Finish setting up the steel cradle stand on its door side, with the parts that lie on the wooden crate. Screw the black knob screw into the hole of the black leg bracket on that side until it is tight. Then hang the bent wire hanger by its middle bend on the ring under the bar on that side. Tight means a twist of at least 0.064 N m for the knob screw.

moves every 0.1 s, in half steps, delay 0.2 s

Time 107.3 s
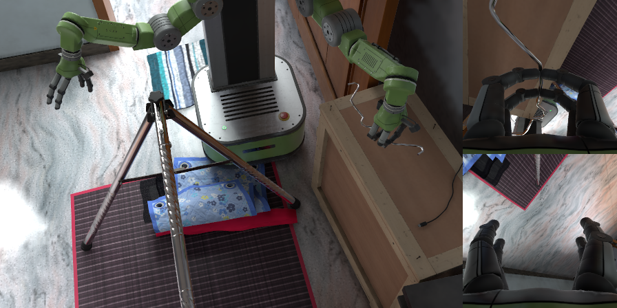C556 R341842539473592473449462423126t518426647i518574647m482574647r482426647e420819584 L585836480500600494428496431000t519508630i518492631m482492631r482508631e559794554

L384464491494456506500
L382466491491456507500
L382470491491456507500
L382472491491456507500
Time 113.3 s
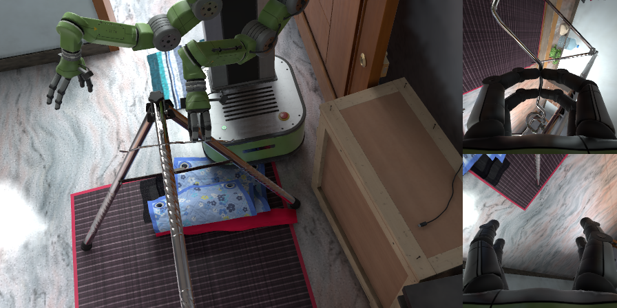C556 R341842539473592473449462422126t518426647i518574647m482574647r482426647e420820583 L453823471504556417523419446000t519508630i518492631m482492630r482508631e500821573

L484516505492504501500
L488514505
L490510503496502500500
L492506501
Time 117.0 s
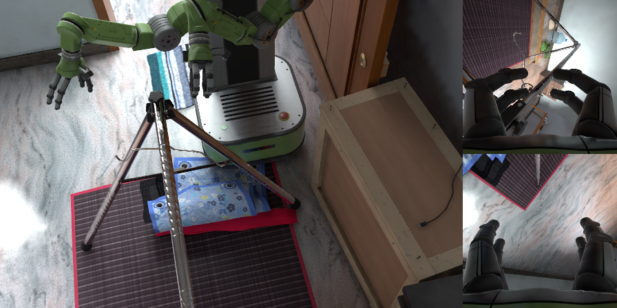C556 R341842539473592473449462423126t518426647i518574647m482574647r482426647e420820583 L457798494502550413522415452034t519525631i518475631m482475631r482526631e500820582

hold
hold
hold
hold
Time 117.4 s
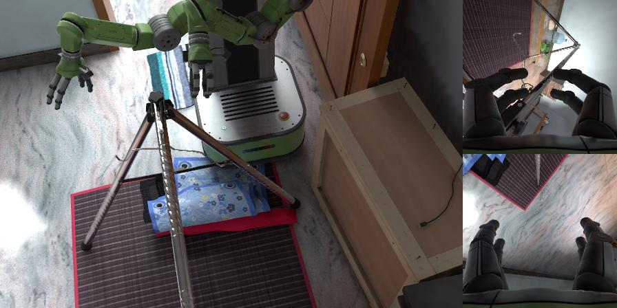C556 R341842539473592473449462423126t518426647i518574647m482574647r482426647e420820583 L457798494502550413522415452034t519525631i518475631m482475631r482526631e500820582

hold
hold
hold
hold
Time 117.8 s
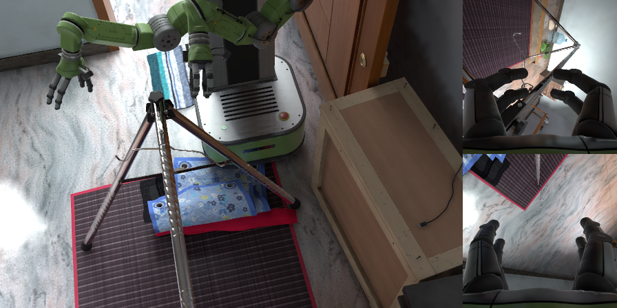C556 R341842539473592473449462423126t518426647i518574647m482574647r482426647e420820583 L457798494502550413522415452034t519525631i518475631m482475631r482526631e500820582

done
